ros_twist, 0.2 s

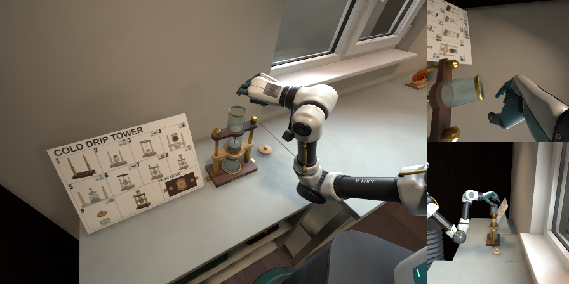R 529 -343 338, 62 -55 -56, 78 38 49, 22, tips 15 19 125, 16 70 125, 6 44 74, -10 40 66, -21 39 59. Base. Camera 369 200 662, 33 -64 -69, -89 -46 1

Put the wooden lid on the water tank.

twist: {linear: {x: -0.006, y: -0.053, z: -0.008}, angular: {x: 0.54, y: -0.26, z: -0.36}}
gripper: {position: 0.015}
thumb: {thumb_x: -0.001, thumb_y: 0.033, thumb_z: -0.007}
index: {index_x: 0.001, index_y: -0.023, index_z: -0.007}
middle: {middle_x: 0.000, middle_y: 0.000, middle_z: -0.005}
ring: {ring_x: 0.000, ring_y: 0.000, ring_z: 0.000}
little: {little_x: -0.001, little_y: 0.003, little_z: -0.005}
cmd_vel: {linear: {x: 0.000, y: 0.000}, angular: {z: 0.00}}
